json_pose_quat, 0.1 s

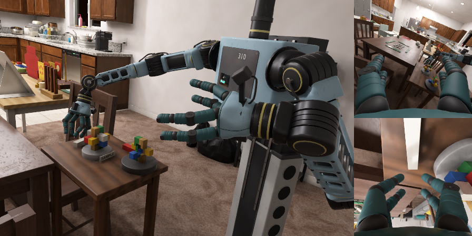R 592 -396 820, 29 28 -91, -71 71 0, 33, tips 18 -25 131, 19 25 131, -19 25 131, -19 -25 131. L 406 267 1125, 65 -76 -7, -69 -63 36, 112, tips 19 66 131, 19 -66 131, -19 -66 131, -19 66 131. Base. Camera 602 697 1251, -38 -88 -30, -92 36 11
{"right": {"position": [0.592, -0.396, 0.820], "rotation": [0.193, -0.375, 0.904, 0.078], "gripper": 0.033, "thumb": [0.018, -0.025, 0.131], "index": [0.019, 0.025, 0.131], "middle": [-0.019, 0.025, 0.131], "ring": [-0.019, -0.025, 0.131]}, "left": {"position": [0.406, 0.267, 1.125], "rotation": [0.393, 0.709, -0.180, 0.557], "gripper": 0.112, "thumb": [0.019, 0.066, 0.131], "index": [0.019, -0.066, 0.131], "middle": [-0.019, -0.066, 0.131], "ring": [-0.019, 0.066, 0.131]}, "base": [0.000, 0.000, 0.000]}

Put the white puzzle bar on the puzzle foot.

{"right": {"position": [0.592, -0.397, 0.811], "rotation": [0.193, -0.375, 0.904, 0.077], "middle": [-0.019, 0.026, 0.131]}}
